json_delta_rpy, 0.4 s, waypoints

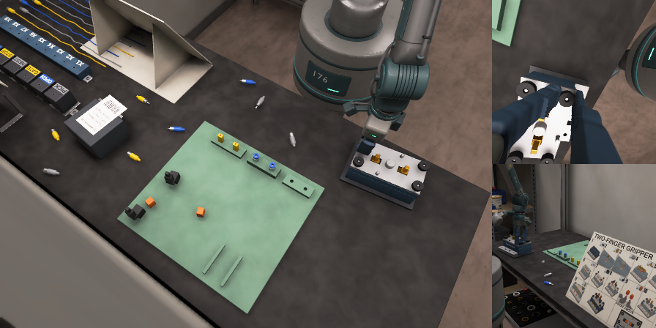R 385 199 83, -13 -1 -99, -99 -8 13, 23. Base. Camera 948 195 810, -41 -27 -87, -53 85 -1

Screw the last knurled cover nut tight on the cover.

{"arm": {"position": {"x": 3.7, "y": 10.6, "z": -0.3}, "rotation": {"roll": -0.2, "pitch": 0.5, "yaw": -56.1}, "grip": 0.00}}
